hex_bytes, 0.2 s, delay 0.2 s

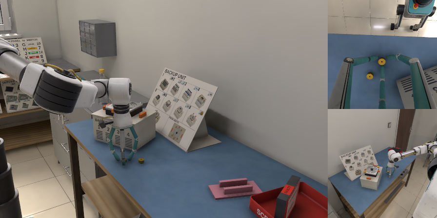R -155 628 1131, 0 100 0, -9 0 100, 34, tips 0 -23 199, 21 12 199, -20 12 200. Base. Camera 1463, 0 35 94, 100 -1 0

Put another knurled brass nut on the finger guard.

800800800800800800DFE8008248007F17F88008247EC800800800800
